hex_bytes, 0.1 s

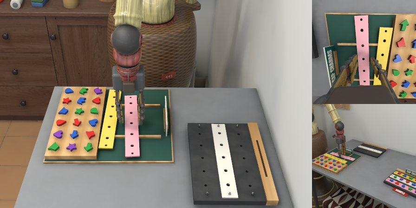R -74 822 930, 0 100 1, -100 0 -6, 47. Base. Camera 871, 0 64 77, 100 -1 0

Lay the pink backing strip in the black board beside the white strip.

7FE7FD83C800800800A57800800800
